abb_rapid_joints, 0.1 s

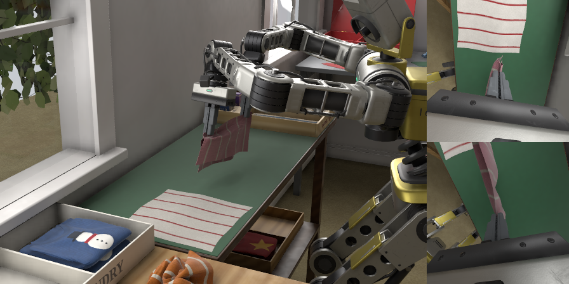R joints 102 29 -89 104 99 -80 9, 423 -27 168, 10 22 -97, 92 -39 0, 2. L joints 100 27 -89 87 87 -104 126, 497 148 169, 9 22 -97, 92 -38 0, 2. Torso joints 296. Base. Camera 206 1617 678, 17 -92 -34, -98 -19 1
T_ROB_R: MoveAbsJ [101.7,28.8,-88.6,104.3,99.3,-80.3,8.9], vmax, fine, tool0;
T_ROB_R: g_MoveTo 1.8;
T_ROB_L: MoveAbsJ [99.9,27.4,-88.7,87.2,87.4,-104.5,125.7], vmax, fine, tool0;
T_ROB_L: g_MoveTo 2.1;
Set_torso [296.0];
Set_base [0.0,0.0,0.0];

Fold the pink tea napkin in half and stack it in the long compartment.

T_ROB_R: MoveAbsJ [103.8,27.8,-87.6,103.1,101.1,-82.2,12.5], vmax, fine, tool0;
T_ROB_R: g_MoveTo 0.0;
T_ROB_L: MoveAbsJ [103.7,26.0,-91.4,83.8,89.6,-103.2,120.1], vmax, fine, tool0;
T_ROB_L: g_MoveTo 2.2;
